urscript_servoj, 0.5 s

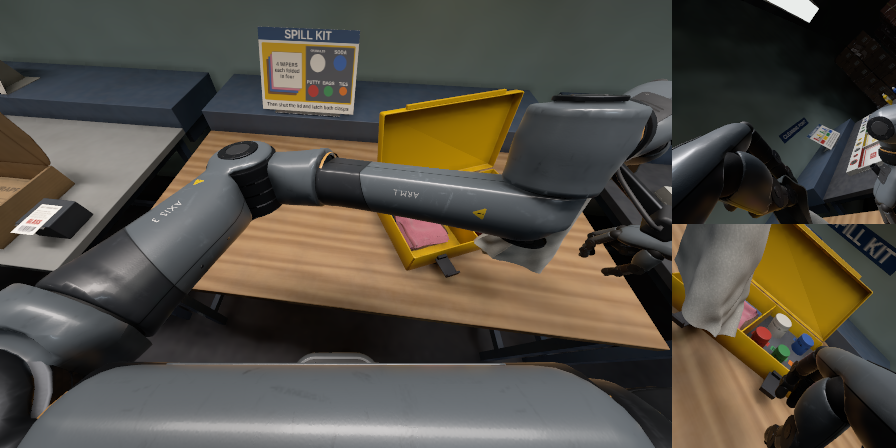R joints -36 57 44 106 89 -72 -36, 346 -601 189, -1 0 -100, 95 31 -1, 31, tips 17 23 124, 26 71 125, 6 71 125, -13 40 67. L joints 84 2 -66 100 13 -53 68, 368 -390 464, 31 -60 -74, -33 66 -67, 0, tips 16 -38 125, 24 -51 125, 6 -51 126, -14 -43 56. Torso joints 712. Base. Head 0 55. Camera 122 0 656, 57 0 -82, 0 -100 0
servoj([-0.6227, 0.9899, 0.7703, 1.8572, 1.5538, -1.2602, -0.6300]) # right
rq_move(172) # right
set_thumb([0.017, 0.023, 0.124]) # right
set_index([0.026, 0.071, 0.125]) # right
set_middle([0.006, 0.071, 0.125]) # right
set_ring([-0.013, 0.040, 0.067]) # right
servoj([1.4631, 0.0334, -1.1546, 1.7522, 0.2348, -0.9177, 1.1796]) # left
rq_move(255) # left
set_thumb([0.016, -0.038, 0.125]) # left
set_index([0.024, -0.051, 0.125]) # left
set_middle([0.006, -0.051, 0.126]) # left
set_ring([-0.014, -0.043, 0.056]) # left
set_torso([0.712])
set_base([0.000, 0.000, 0.0000])
set_head([0.0014, 0.9614])

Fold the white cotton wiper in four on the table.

set_thumb([0.017, 0.023, 0.123]) # right
set_middle([0.006, 0.070, 0.124]) # right
servoj([1.6080, 0.1406, -1.1043, 1.7627, 0.3960, -0.9081, 1.1966]) # left
set_thumb([0.019, -0.061, 0.117]) # left
set_index([0.023, -0.040, 0.121]) # left
set_middle([0.006, -0.039, 0.120]) # left
set_ring([-0.013, -0.042, 0.057]) # left
set_base([0.000, 0.000, -0.0003])
